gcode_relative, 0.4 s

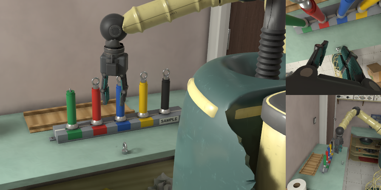R 657 90 176, 0 0 -100, -50 -87 0, 42. Base. Camera -543 507 709, 85 -37 -38, -39 -92 2

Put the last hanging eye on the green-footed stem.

G91 G1 X-54.0 Y-11.9 Z-68.5 A-0.3 B0.2 C24.6 S42.0
